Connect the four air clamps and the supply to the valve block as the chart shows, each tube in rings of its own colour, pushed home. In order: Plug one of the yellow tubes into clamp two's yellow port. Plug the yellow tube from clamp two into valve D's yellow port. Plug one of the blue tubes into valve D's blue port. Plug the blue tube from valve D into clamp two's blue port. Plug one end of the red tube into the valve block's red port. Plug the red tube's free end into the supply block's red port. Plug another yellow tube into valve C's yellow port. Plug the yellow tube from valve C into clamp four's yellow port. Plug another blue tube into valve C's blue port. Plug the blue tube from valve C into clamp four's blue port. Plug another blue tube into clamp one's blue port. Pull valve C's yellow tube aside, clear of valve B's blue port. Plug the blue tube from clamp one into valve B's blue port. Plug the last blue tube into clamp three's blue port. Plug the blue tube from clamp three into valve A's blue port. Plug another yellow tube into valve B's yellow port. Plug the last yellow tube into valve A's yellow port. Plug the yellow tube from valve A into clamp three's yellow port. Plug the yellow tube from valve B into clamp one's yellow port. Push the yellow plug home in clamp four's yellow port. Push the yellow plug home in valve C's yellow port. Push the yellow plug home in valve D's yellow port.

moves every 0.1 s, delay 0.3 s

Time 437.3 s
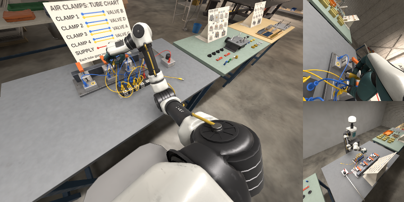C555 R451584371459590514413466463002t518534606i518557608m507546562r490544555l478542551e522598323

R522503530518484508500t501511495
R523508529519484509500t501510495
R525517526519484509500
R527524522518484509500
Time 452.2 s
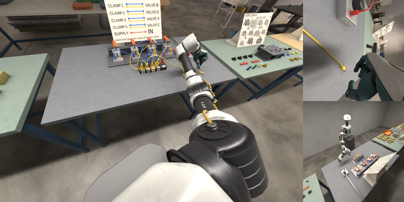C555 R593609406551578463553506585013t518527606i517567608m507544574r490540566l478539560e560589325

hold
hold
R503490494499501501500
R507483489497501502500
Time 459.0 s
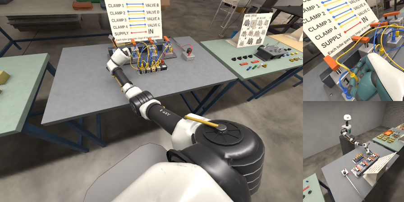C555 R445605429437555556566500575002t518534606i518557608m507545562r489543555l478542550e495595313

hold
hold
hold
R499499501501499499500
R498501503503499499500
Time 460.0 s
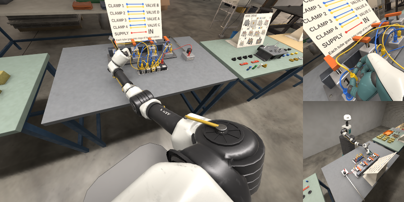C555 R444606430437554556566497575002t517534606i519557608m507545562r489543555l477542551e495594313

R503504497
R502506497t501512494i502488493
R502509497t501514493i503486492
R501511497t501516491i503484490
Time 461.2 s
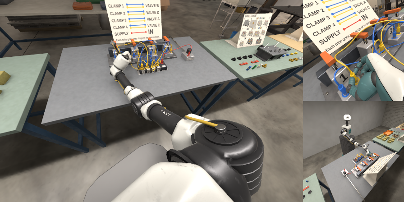C555 R445610430437553557566497575002t520535606i518557608m507545562r489543555l477542551e496596313

R500497497
R500496498
R500496498
Rt500518490i504483489l501500500
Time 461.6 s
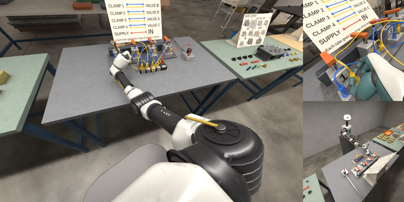C555 R445610430437554557566497575002t520535606i518557609m507545562r489543555l477542551e496596313

Rt499513493i503486492l501500499
R500496498t499510495i502489494
hold
hold
R500498497
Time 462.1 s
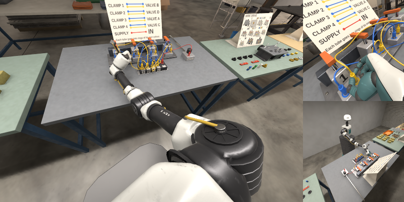C555 R445610429437554556566497575002t519534607i518557609m507545562r489543555l478542551e496596312

R500500496
R500502497
R500504497t500512494i502488493l500500501
R500506497t500514493i503486492
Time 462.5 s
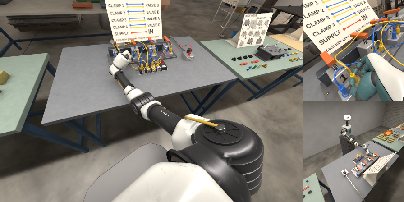C555 R445610429437554557566497575002t519534607i518557609m507545562r489543555l478542550e496596312

R500508498t501515491i504484490
R500508498t501517490i504483488
Rt501519489i504481487
Rt501521487i505480485
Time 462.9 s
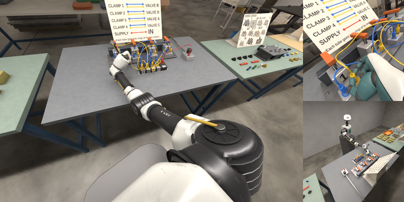C555 R445610429437553557566497575002t519534607i518558609m507545562r489543555l478542551e496597312

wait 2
R500503497
R500499497
R500497497
R500495497
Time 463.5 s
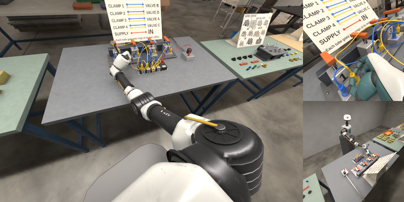C555 R445610430437553557566497575002t519534606i518557609m507545562r489543555l477542551e496596313

hold
hold
Ri504480486m500500501
Rt500515491i503486490m500499503r500499502l501499502
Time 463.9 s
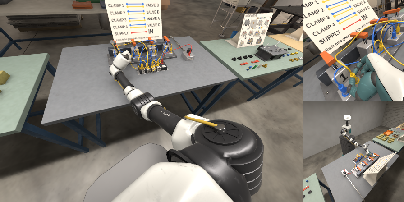C555 R445610429437554556566497575002t519535607i518557609m507545562r489543555l477542551e496597312

Rt499503497i500499496m500498507r501498506l501499503
Rt499494499i499508498m499500508r501498509l501497507
Rt499492500i498509499m499501507r500498507l501499504
Rt500491501i499509500m500500503r500499505
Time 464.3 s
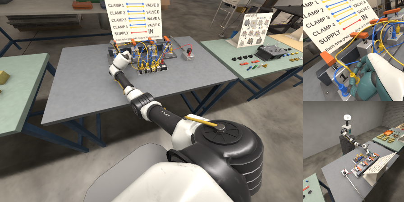C555 R445610428437554556566497575002t519535607i519558609m507545563r489543556l478542551e496597312

R500498499t500496501i500504501m500500502l500500502
Rt500499500i500501500m500500502
Rt500501500i500499500m500500502
R503496496l500500501
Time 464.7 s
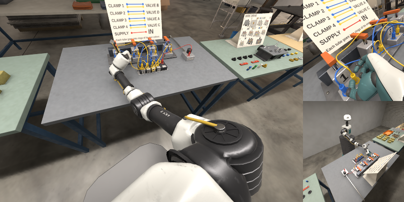C555 R445609429437554557566497575013t517528606i517566608m506544572r490540565l479540557e496597312

R506493493
R509490490
R511487488
R516484484l501499501
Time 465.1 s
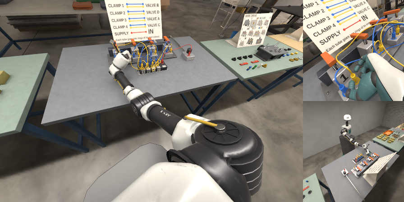C555 R446609428437554557566497575014t517527606i517567608m506544574r490540566l478540559e496597312

R520480480
R522478478
R522477479
R522473489502503499500
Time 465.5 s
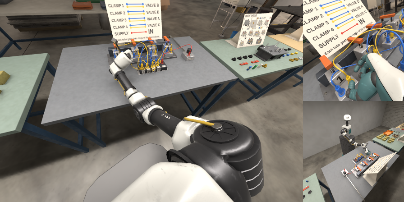C555 R451604424437554557566497575013t518527607i517567608m506544574r490540566l478539559e499603308

R522468500503506499500
R527460506504509498500
R533454505505511498500
R540451502505513498500
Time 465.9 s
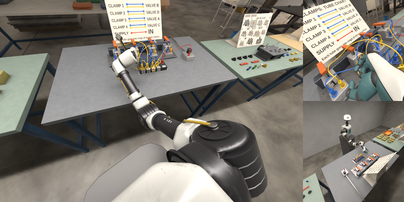C555 R460595417438553558567496574013t517527607i517567608m506544574r490540566l479539560e503609305

R546453500504516497500
R550457501504518495500
R553462502504520494500
R554464503504521494500
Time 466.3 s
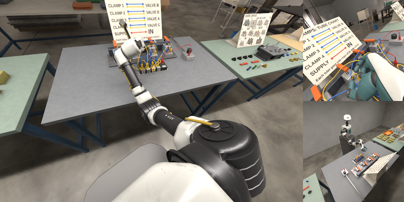C555 R474578420449551570577490563013t517527607i517567608m506544574r490540566l479539560e506605311

R553463504504521494500
R553460503505520494500
R552459501506519495500
R551459498507519495500
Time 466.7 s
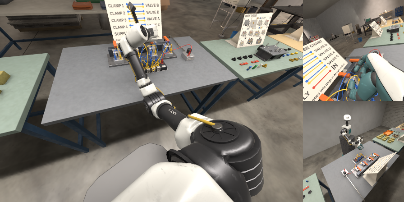C555 R497562421474549583590482539013t517527607i517567608m506544574r490540566l479539560e510599318

R552459496506519495500
R552460494506519496500
R553461493506520496500
R552463491505520496500
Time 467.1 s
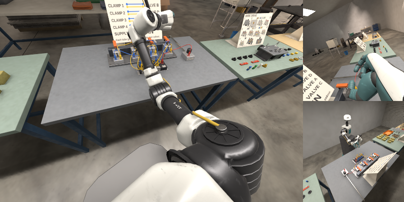C555 R520546423502543590596473511013t517527607i517567608m506544574r490540566l479539560e516591326

R552463490505519496500
R552463488505518496500
R551464487505517496500
R547467486504516496500
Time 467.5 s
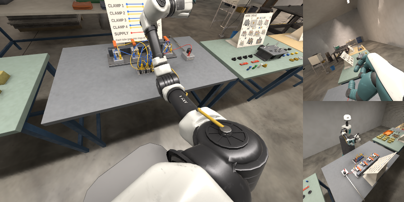C555 R543530421530535589593468482013t517527607i517567608m506544574r490540566l479539560e523582332

R542470486504515497500
R536474488504512498500
R531478489503510498500
R524483491502508498500
